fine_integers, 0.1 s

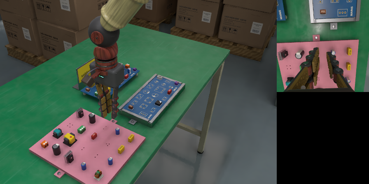R 674 247 90, 0 -1 -100, -98 -18 0, 19. Camera 169 679 659, 53 -60 -60, -74 -67 1
67390,24671,8961,24024,-20110,86,1864

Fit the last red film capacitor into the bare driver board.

68001,29471,7880,24104,-20171,40,1863
